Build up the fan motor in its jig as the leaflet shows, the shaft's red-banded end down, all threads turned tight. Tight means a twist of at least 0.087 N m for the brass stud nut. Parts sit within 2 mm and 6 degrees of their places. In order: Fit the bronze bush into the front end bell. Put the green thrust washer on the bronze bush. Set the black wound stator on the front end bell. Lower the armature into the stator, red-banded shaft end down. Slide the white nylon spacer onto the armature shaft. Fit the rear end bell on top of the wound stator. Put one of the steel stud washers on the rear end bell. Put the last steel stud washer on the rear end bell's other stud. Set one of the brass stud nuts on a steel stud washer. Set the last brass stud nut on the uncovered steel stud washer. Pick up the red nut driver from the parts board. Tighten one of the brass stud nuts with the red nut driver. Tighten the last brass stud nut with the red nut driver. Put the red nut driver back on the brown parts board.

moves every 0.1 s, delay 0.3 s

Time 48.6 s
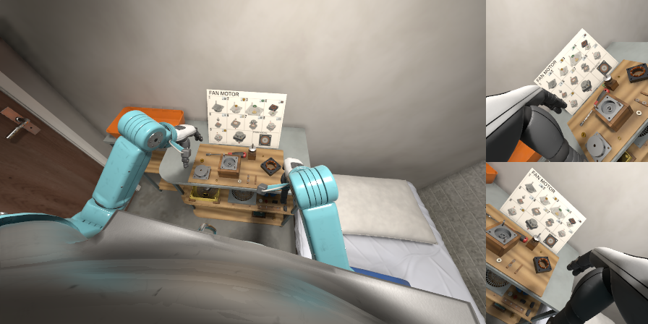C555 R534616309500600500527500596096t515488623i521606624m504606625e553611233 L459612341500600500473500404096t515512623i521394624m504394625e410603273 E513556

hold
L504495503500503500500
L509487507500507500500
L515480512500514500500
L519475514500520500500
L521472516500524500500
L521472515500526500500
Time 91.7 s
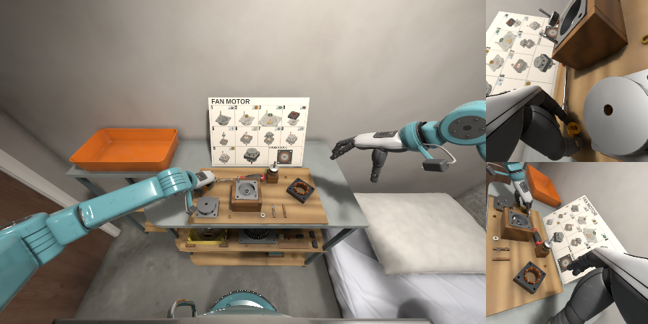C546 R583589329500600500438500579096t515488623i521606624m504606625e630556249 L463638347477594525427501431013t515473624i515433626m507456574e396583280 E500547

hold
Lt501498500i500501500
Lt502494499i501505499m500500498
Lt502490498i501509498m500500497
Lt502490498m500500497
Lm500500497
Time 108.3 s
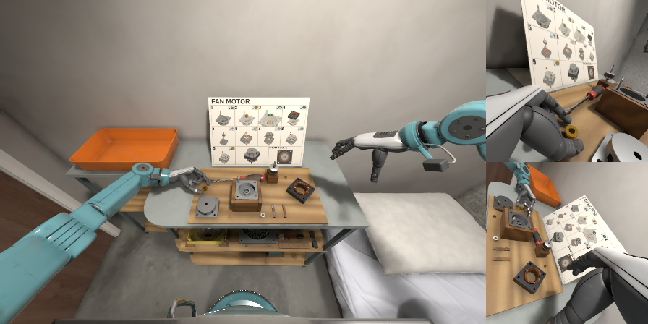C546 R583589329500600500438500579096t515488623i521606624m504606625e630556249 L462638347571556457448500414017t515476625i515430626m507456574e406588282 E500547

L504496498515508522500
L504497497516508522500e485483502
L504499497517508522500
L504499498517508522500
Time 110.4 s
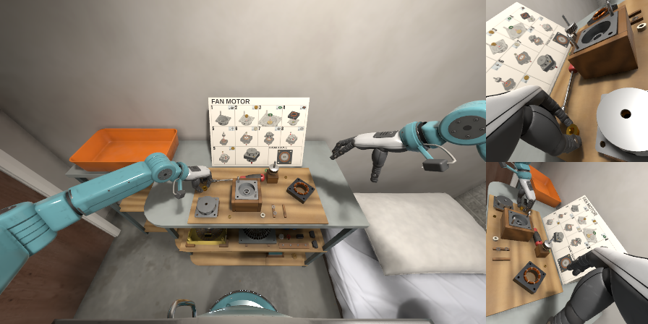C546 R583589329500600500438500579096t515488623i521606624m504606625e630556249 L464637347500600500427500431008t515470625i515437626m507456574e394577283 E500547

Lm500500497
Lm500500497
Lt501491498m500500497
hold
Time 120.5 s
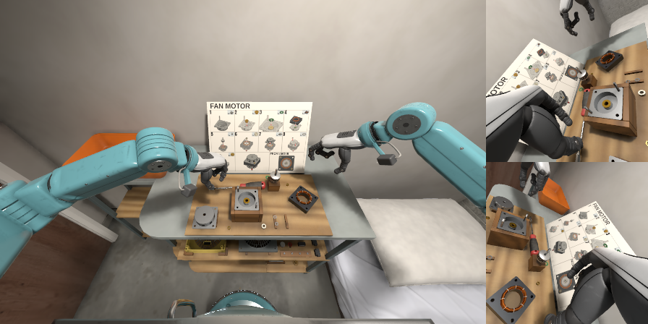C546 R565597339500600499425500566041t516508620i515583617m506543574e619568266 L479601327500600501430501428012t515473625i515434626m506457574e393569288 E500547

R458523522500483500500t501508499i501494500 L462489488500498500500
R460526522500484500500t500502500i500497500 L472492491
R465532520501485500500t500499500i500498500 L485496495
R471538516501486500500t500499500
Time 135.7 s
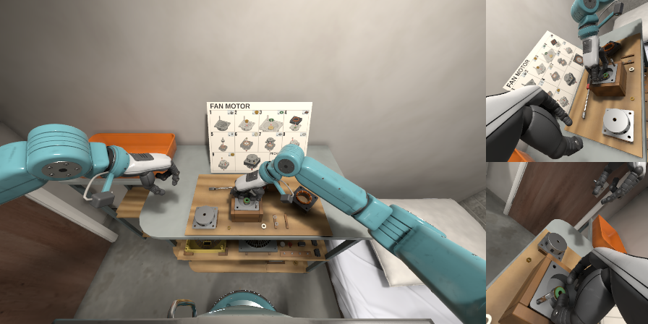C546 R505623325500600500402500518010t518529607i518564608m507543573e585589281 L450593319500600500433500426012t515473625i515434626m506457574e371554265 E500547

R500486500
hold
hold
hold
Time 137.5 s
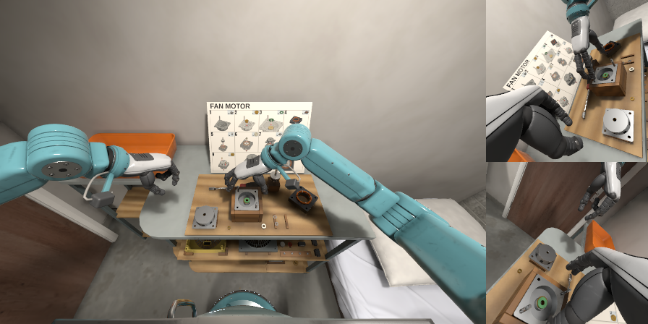C546 R505609325500600500402500518096t516488623i523605625m507606625e586584286 L450593319500600500433500426012t515473625i515434626m506457574e371554265 E500547

R539505505500510500500
R548509507500515500500i500499500
R551510507500519499500
R552510507500520499500
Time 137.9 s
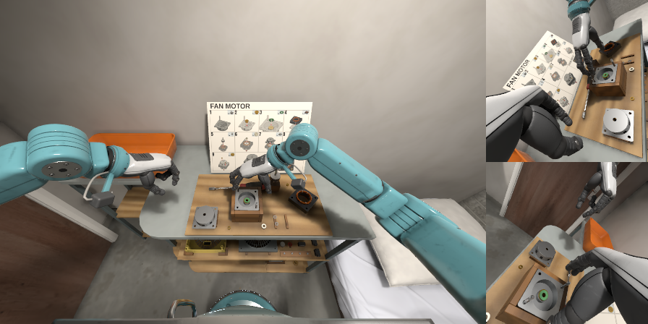C546 R511608325500600500403500523096t515491624i523603625m506604625e590583284 L450593319500600500433500426012t515473625i515434626m506457574e371554265 E500547

R552510507499521500500
R552512507499520500500
R552513508500519500500
R545517507500516499500
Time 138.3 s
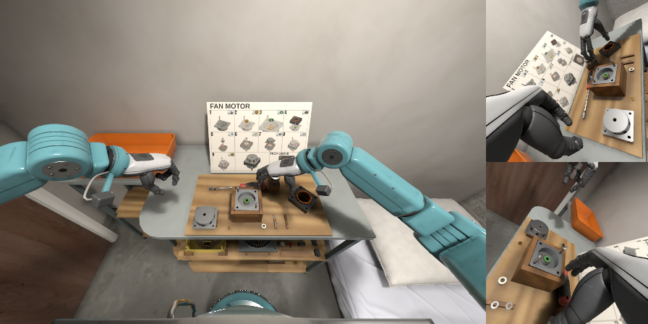C546 R531612328500600500411500546095t515492624i524602625m506602625e605583272 L450593319500600500433500426012t515473625i515434626m506457574e371554265 E500547

R536521505500513499500
R523521503500508500500
R511519501500504500500
R503513501
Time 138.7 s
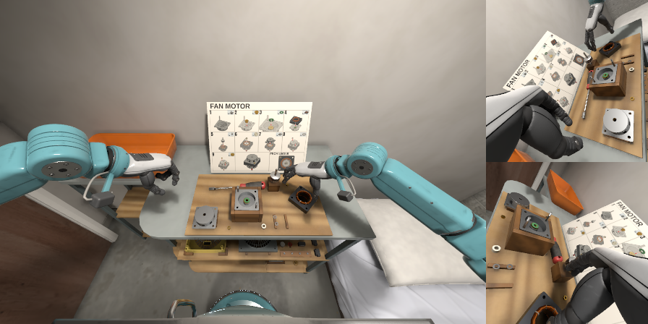C546 R553618330500600500427500569095t515492624i524602625m506602625e616580259 L450593319500600500433500426012t515473625i515434626m506457574e370554265 E500547

hold
R499501500
hold
hold
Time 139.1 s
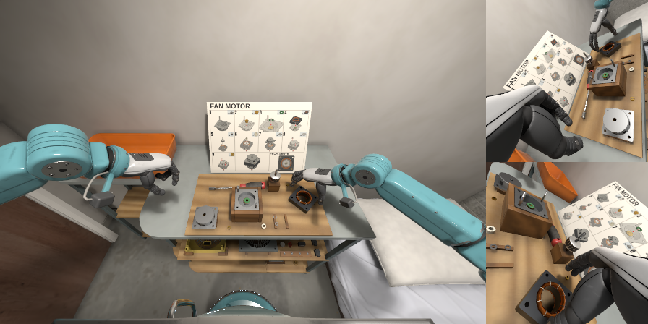C546 R559625330500600499433500574095t515492624i524602625m506602625e617581255 L450593319500600500433500426012t515473625i515434626m506457574e371554265 E500547

R500506499
R501513499
R501517499
R500516500501500500500
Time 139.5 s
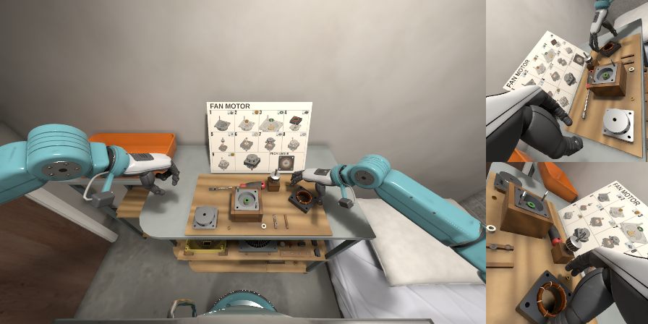C546 R559626331500600500433500574095t515492624i524602625m506602625e617581255 L450593319500600500433500426012t515473625i515434626m506457574e371554265 E500547

R500513500
R500509500
R500505500
R500503500
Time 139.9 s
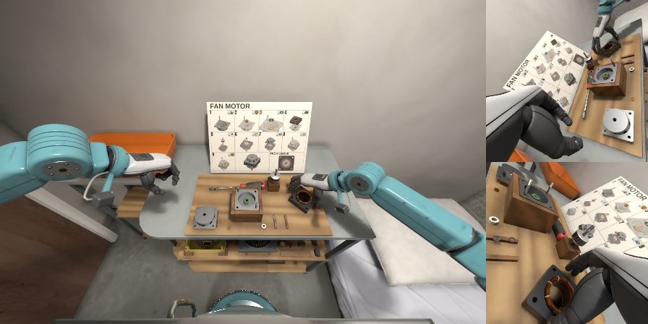C546 R559633330500600500433500574095t515492624i524602625m506602625e616583254 L450593319500600500433500426012t515473625i515434626m506457574e371554265 E500547

hold
hold
Rt500502500i500498500m500498500
R500500500t500507500i500494500m500494500
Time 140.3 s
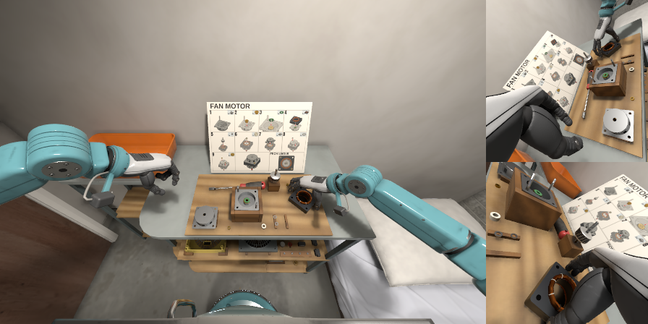C546 R559635330500600500433500574095t515492624i524602625m506602625e616584253 L450593319500600500433500426012t515473625i515434626m506457574e371554265 E500547

hold
Rt500506500i500495500m500494500
Rt500506500i500495500m500494500
Rt500507500i500495500m500494500
Rt500503500i500495500m500495500
Rt500512501i500495501m500495500
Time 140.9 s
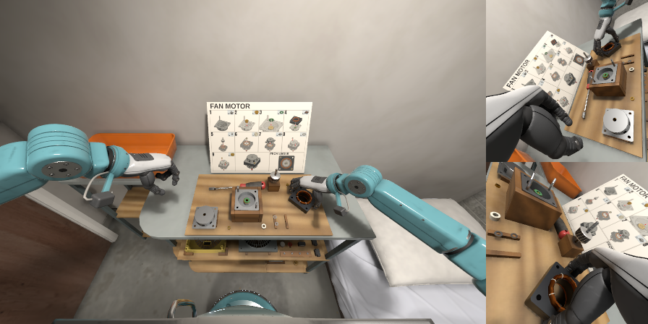C546 R559635330500600500433500574082t515499624i523595625m506596625e616584253 L450593319500600500433500426012t515473625i515434626m506457574e371554265 E500547

Rt501528499i500488501m500488499
Rt502542495i499481500m500481498
Rt502543494i499480500m499480498
Rt502543493i499478499m499479497
hold
Rt503542493
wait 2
R500496500
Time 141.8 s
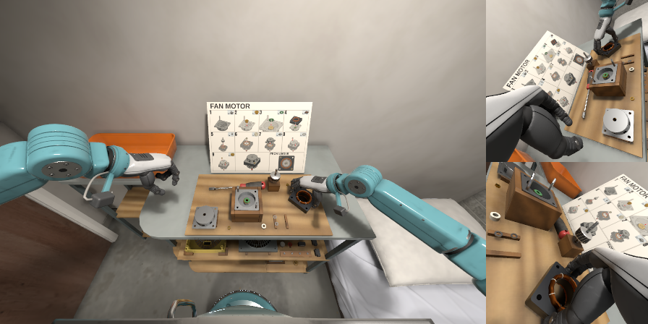C546 R559635330500600500433500574074t515504625i524592626m506592625e616584253 L450593319500600500433500426012t515473625i515434626m506457574e371554265 E500547

R500490500
R498479500500497500500
R495469500500494500500
R486461499500490500500
R476458497500487500500
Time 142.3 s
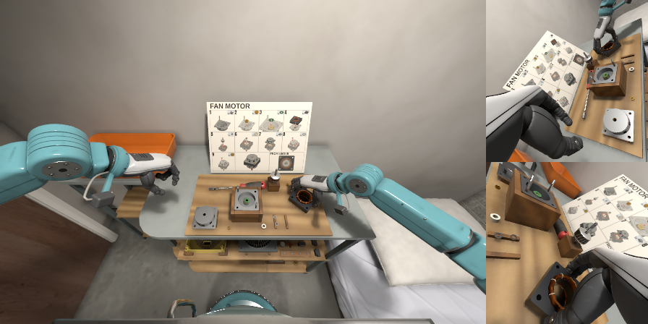C546 R559633330500600500433500574074t515503625i524592626m506592625e616583253 L450593319500600500433500426012t515473625i515434626m506457574e370554265 E500547

R466464495500484501500
R459472493500482501500
R454479493500481500500
R453482493500480500500
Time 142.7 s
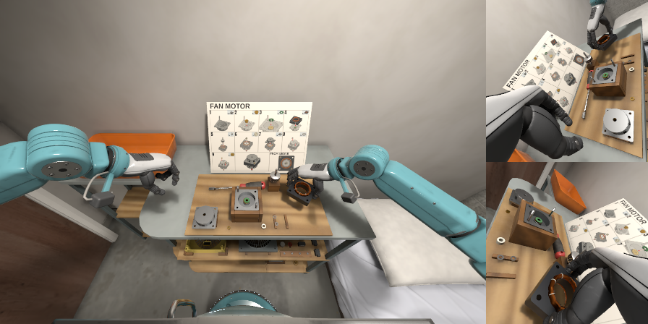C546 R552617329500600500422500562074t515503625i524592626m506592625e616580259 L450593319500600500433500426012t515473625i515434626m506457574e370554265 E500547

R453484493500480500500
R453484493500481501500
R452485492500482501500
R452486492500483500500
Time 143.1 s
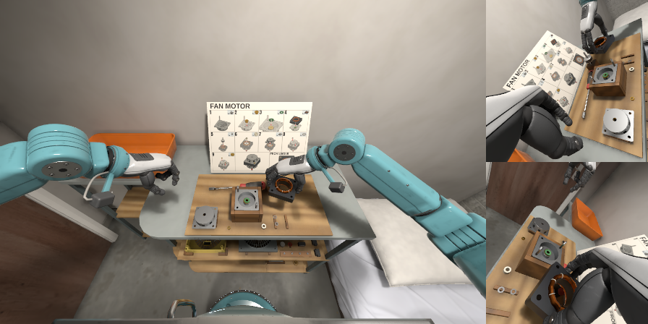C546 R533609327500600500407500538074t515503625i524592626m506592625e607581271 L450593319500600500433500426012t515473625i515434626m506457574e371554265 E500547

R457493493500487500500
R465502495500491501500
R479508496500494501500
R491509498
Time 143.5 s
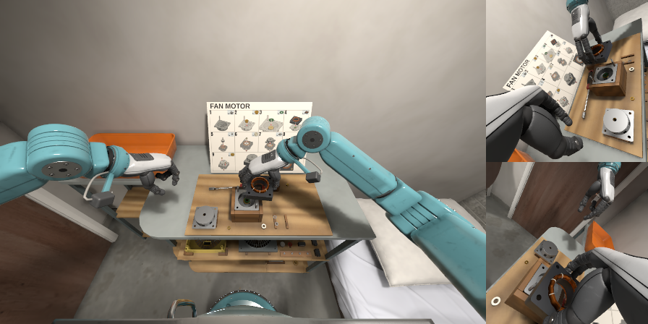C546 R513604325500600500401500513074t515503625i524592626m506592625e593581284 L450593319500600500433500426012t515473625i515434626m506457574e371554265 E500547

R498507500500499500500
R500502500
hold
Rt504542492i498478499
